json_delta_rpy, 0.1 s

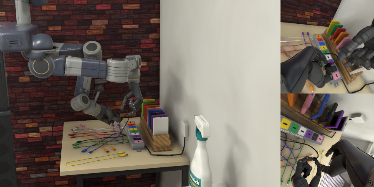R 467 -111 189, -65 -1 -76, 66 -51 -55, 17, tips 15 24 125, 15 69 126, 6 44 75, -10 40 66, -21 39 59. L 444 -94 130, 72 -41 -56, -37 -91 19, 5, tips 18 -32 107, 18 -59 108, 6 -45 63, -10 -43 56, -22 -42 50. Base. Camera -72 -1752 739, 34 91 -26, 94 -35 -1

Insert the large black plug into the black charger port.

{"right": {"position": {"x": -6.8, "y": -0.6, "z": -11.7}, "rotation": {"roll": 0.1, "pitch": 0.1, "yaw": 1.5}, "grip": 0.12, "thumb": {"thumb_x": -0.1, "thumb_y": 7.1, "thumb_z": 0.0}, "index": {"index_x": 0.1, "index_y": -6.2, "index_z": 0.0}}, "left": {"grip": 0.00}}
